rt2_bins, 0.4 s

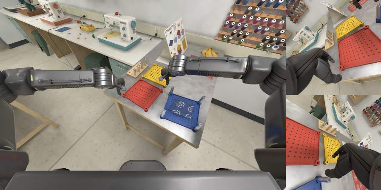R 568 -134 137, 4 -16 -99, 96 29 -1, 26, tips 12 13 104, 12 66 105, 6 36 62, -8 34 55, -18 33 50. L 511 123 115, 0 0 -100, -98 22 0, 27, tips 13 -12 104, 13 -66 105, 5 -37 63, -8 -34 56, -18 -33 50. Base. Head 0 52. Camera 129 0 561, 61 0 -79, 0 -100 0

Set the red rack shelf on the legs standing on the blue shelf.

0 138 131 106 123 126 113 172 128 128 128 128 128 128 128 128 128 128 128 128 128 128 128 146 131 109 127 128 165 170 128 128 128 128 128 128 128 128 128 128 128 128 128 128 128 128 128 128 128 128
